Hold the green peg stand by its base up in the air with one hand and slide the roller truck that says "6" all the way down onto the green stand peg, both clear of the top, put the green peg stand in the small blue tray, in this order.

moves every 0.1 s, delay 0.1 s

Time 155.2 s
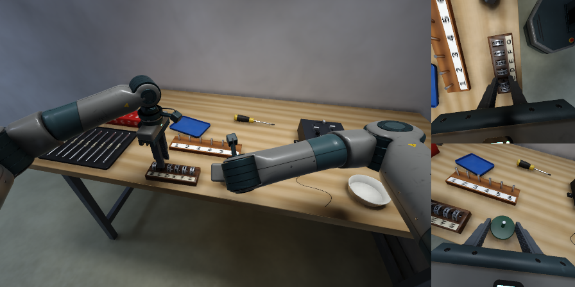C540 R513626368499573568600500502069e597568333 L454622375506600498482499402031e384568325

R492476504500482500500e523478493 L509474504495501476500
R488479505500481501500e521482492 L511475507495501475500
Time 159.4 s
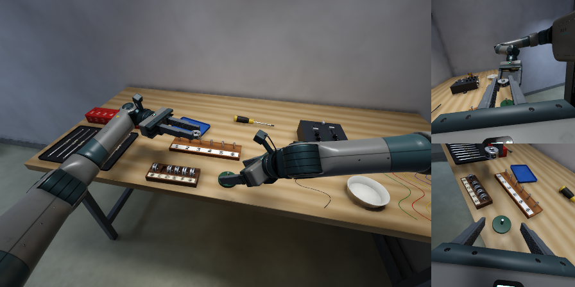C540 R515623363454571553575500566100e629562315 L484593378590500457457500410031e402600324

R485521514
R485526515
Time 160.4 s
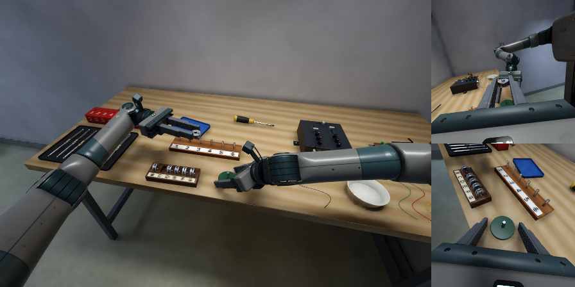C540 R510636369453571552574500567087e623571319 L484593378590500457457500410031e402600324

hold
hold
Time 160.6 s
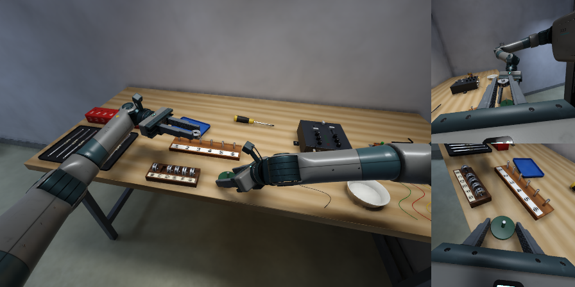C540 R510636369453571552574500567069e623571319 L484593378590500457457500410031e402600324

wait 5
R499499499
hold
hold
R499496499
R499490499
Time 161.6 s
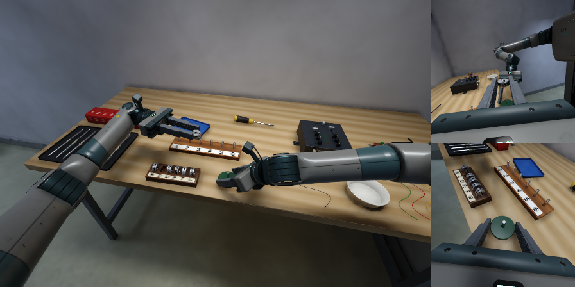C540 R509636369453571552574500567069e623571319 L484593378590500457457500410031e402600324

R499479499
R498467500e501478503
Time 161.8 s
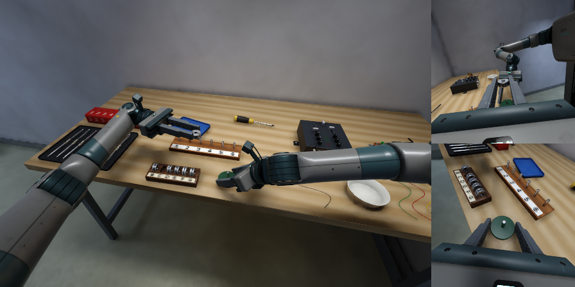C540 R509635368453571552574500567069e623570319 L484593378590500457457500410031e402600324

R493455502500495501500e500464504 L503498498
R484446507500490501500e496455507 L506498499
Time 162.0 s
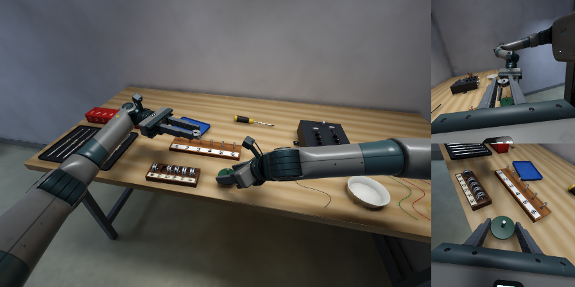C540 R509629369453571552574500568069e623565319 L484593378590500457457500410031e402600324

R469448514500484500500e483452514 L506496501e507498504
R457456520501481500500e471456520 L505495504e509493507
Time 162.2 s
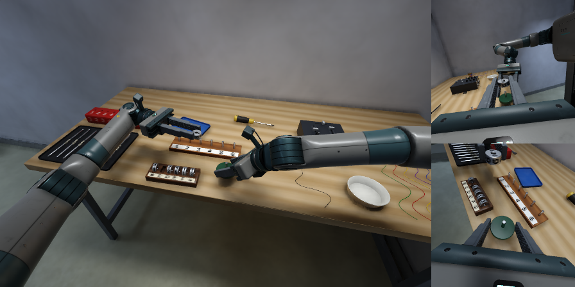C540 R507623370450571549570500571069e623562320 L485593378590500457457500410031e403600324

R455466520501482500500e467464520 L508496501e509496506
R463473518501486501500e472472516 L513498497
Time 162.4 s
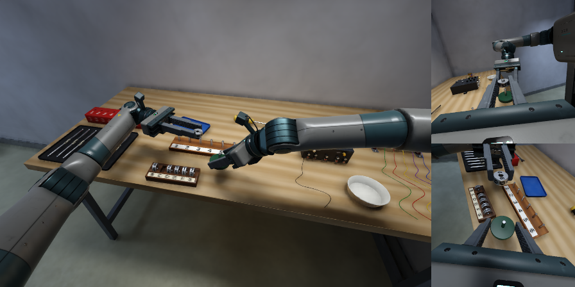C540 R498615374444572542560500580069e616551324 L486592379590500457457500410031e404599325

R477481511501491501500e481484510 L514500494
Re489490505
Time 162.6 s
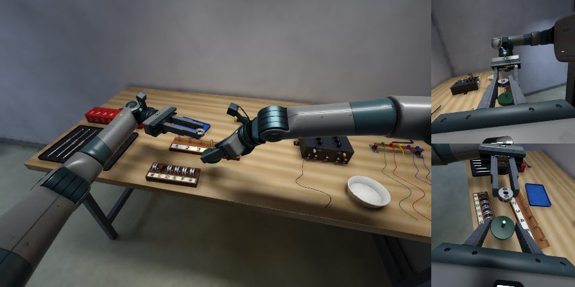C540 R493612376441571538555500583069e613547326 L489592378590500457457500410031e405600324

hold
R499497499
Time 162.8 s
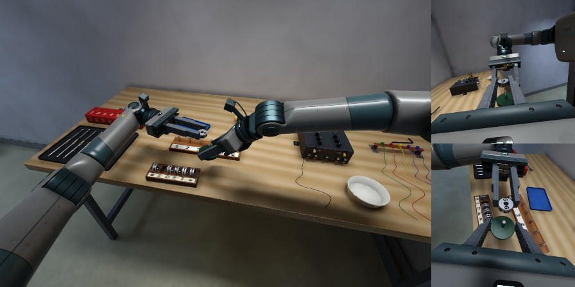C540 R492611377441571538554500584069e612546327 L490592378590500457457500410031e405601325

hold
hold
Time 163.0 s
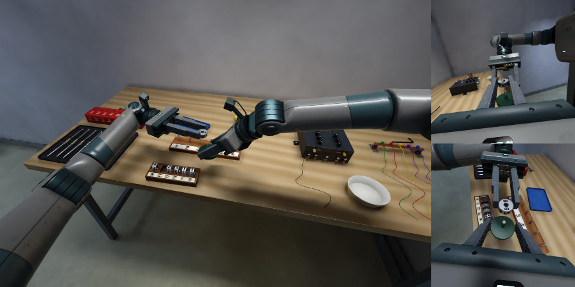C540 R492610377441571538554500584069e612546327 L490592378590500457457500410031e405600324

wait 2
L506502496
L511505494
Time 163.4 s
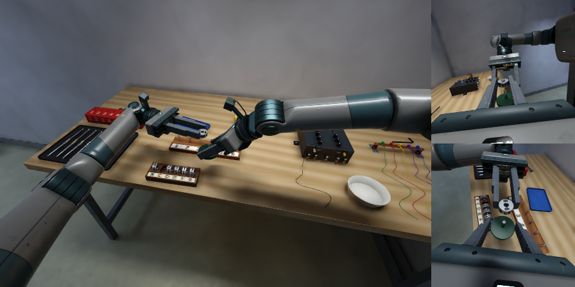C540 R492610377441571538554500584069e612546327 L490592378590500457457500410031e405600324

L514509492
L513511493
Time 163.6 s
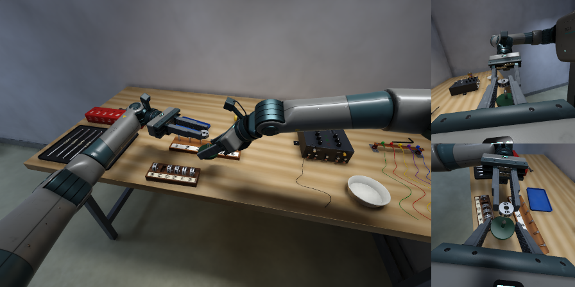C540 R492610377441571538554500584069e612546327 L492593377590500457457500410031e405601324

L509512494
L505512496
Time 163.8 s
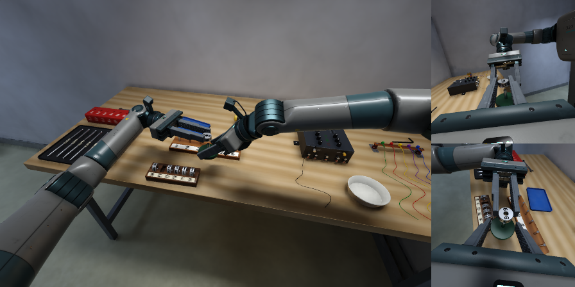C540 R492610377441571538554500584069e612546327 L494595376590500457457500410031e406603324

L502512498
L500511499
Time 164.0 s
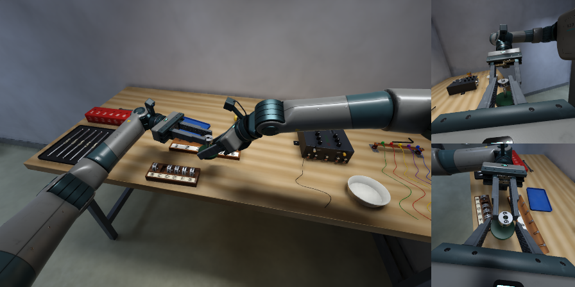C540 R492610377441571538554500584069e612546327 L494597376590500457457500410031e406604323

L500511499
L500512498
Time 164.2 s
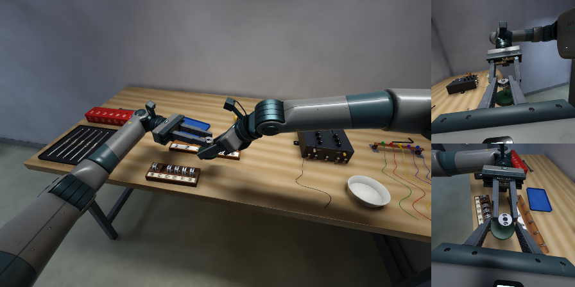C540 R492610377441571538554500584069e612546327 L494599376590500457457500410031e407605323

L500515498
L500517498
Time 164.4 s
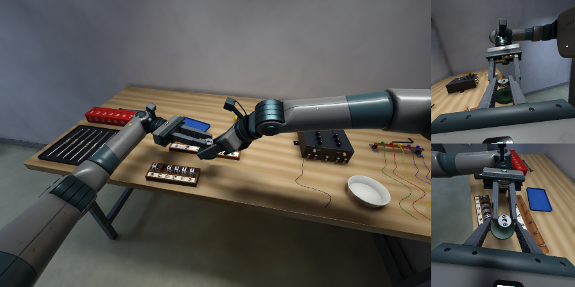C540 R492610377441571538554500584069e612546327 L494602376590500457457500410031e407606323

R500498499 L500515499
L500512499
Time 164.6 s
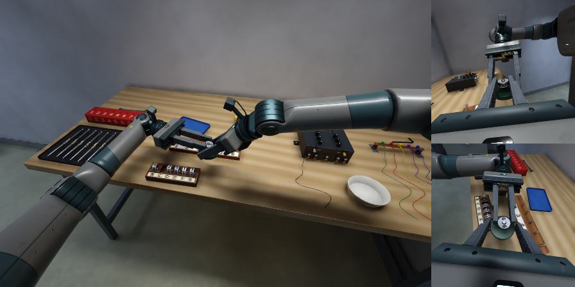C540 R492610377441571538554500584069e612546327 L494604376590500457457500410031e408607322

L500508499
hold
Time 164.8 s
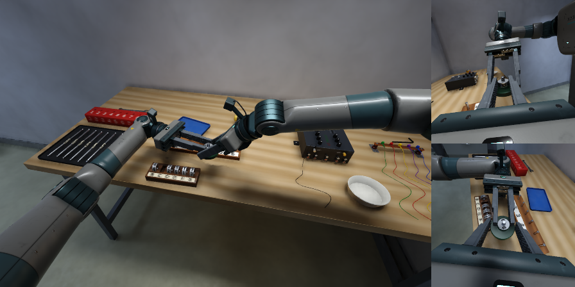C540 R492610377441571538554500584069e612546327 L494606376590500457457500410031e408607322

hold
hold
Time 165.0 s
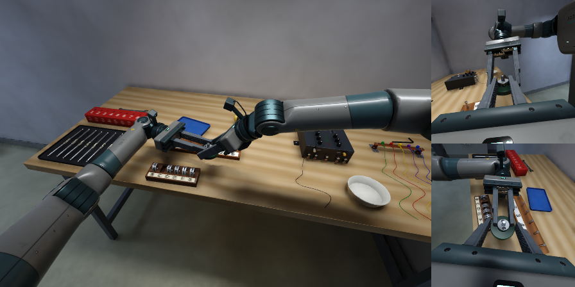C540 R492611377441571538554500584069e612546327 L494607376590500457457500410031e409607322

L500499498
hold
L500499498500500500510
L500499498500500500508
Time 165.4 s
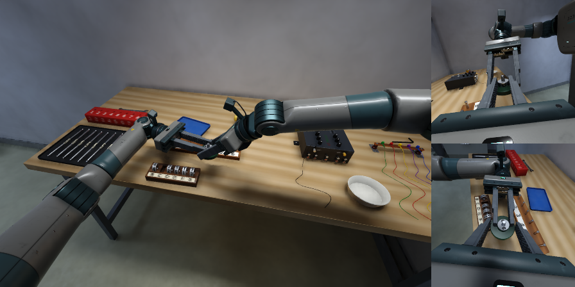C540 R492611377441571538554500584069e612546327 L494607376590500457457500410031e408607322

hold
hold
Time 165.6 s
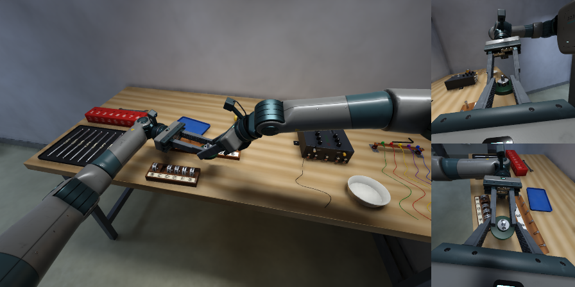C540 R492610377441571538554500584069e612546327 L494607376590500457457500410039e408607322

L498498500
L488496505
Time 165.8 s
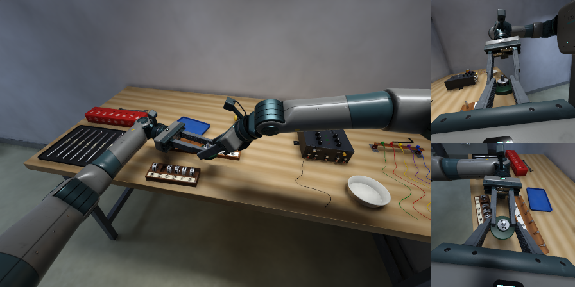C540 R492610377441571538554500584069e612546327 L494607375590500457457500410039e408607322

R500498501500501500500 L475494510501500501509
R499500513500506500500 L462491515503501505500
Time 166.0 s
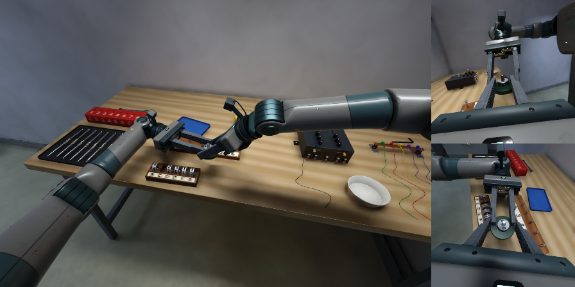C540 R492610377440571538554500584069e612546327 L492606377591500458458500409045e408606323

R498501529500512500500 L454490514505501510508
R498503548501516500500 L455490510506502513500
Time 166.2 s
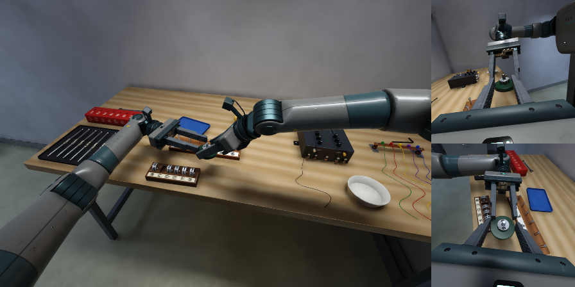C540 R491611379441571539557501582069e610547328 L486605380590504458458500409054e407602325

R496503561501517499500e468507516 L463492505506502514505
R490503565501515500500e461506518 L477494501506502512500
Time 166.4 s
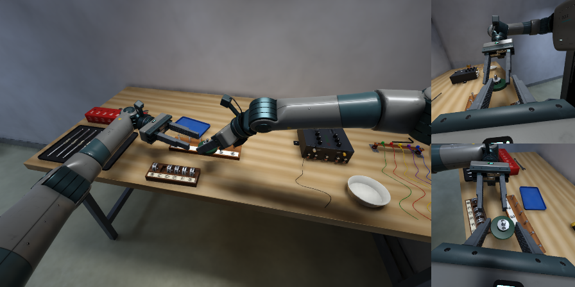C540 R491611386445571544563501578069e609548329 L480604381590510457457500410059e405599325

R488502568501514500500e455505519 L485496499506501511505
R486502568501513500500e453506518 L490498498505501510500
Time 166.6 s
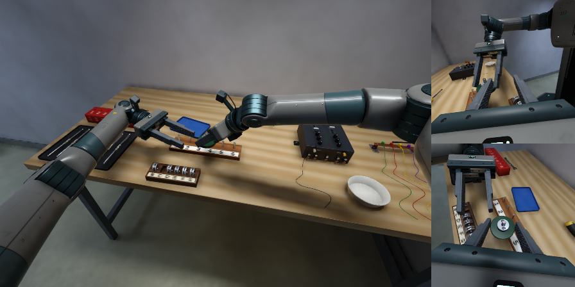C540 R490613396449571548569500573069e603548331 L477603382589517457456500410064e402595326

R484502568501512500500e448508518 L493499498505501510505
R482502567501512501500e445511517 L495499498505501510500
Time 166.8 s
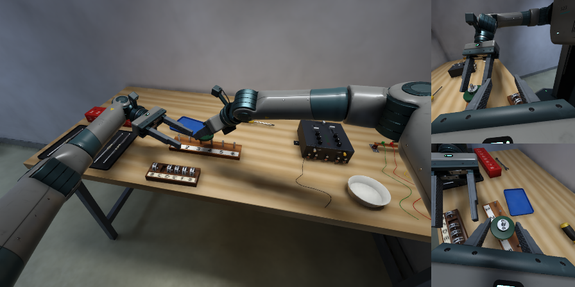C540 R487614410453572552574500567069e593549335 L475603381587524457456500410069e400592326

R481503566501512501500e441512515 L497501498505501510506
R479504565501513501500 L498501500505501510500
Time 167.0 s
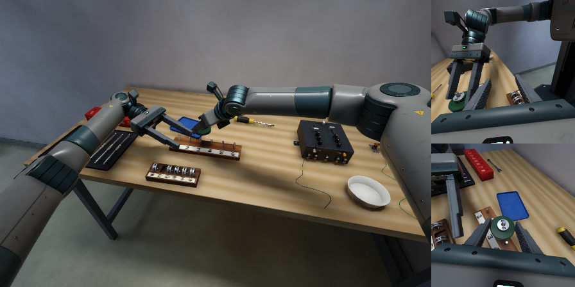C540 R484615420456572554578501562069e584552338 L474604381585530457455500411075e399590326

R477506564502513500500 L498502502506501511505
R474511561501515500500 L497502504506501512500
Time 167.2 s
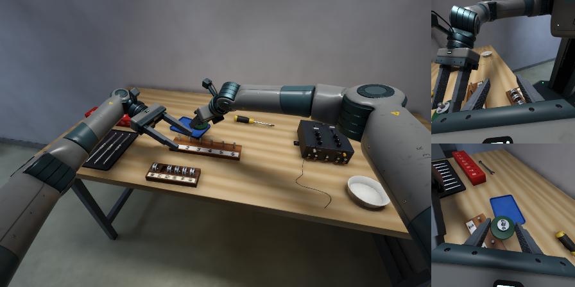C540 R482615428459572556581501558069e580552339 L474604381584534458455500411080e399589326

R474517555501516500500 L495504505507501513500
R479523542501516500500 L494503505507501513500
